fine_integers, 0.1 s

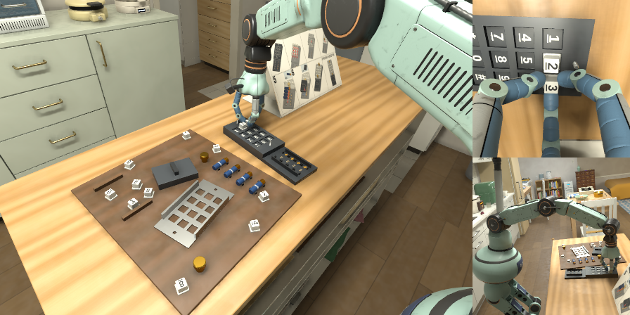R 601 -246 42, -3 10 -99, 83 -55 -8, 15, tips 0 -16 146, 14 8 147, -13 7 147. Base. Camera 148 299 467, 52 -57 -63, -72 -70 4
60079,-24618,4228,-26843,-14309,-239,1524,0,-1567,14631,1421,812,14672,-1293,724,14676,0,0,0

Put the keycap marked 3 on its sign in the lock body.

60101,-24624,4191,-26840,-14308,-243,1509,0,-1667,14631,1521,912,14672,-1393,824,14676,-2,-3,-1
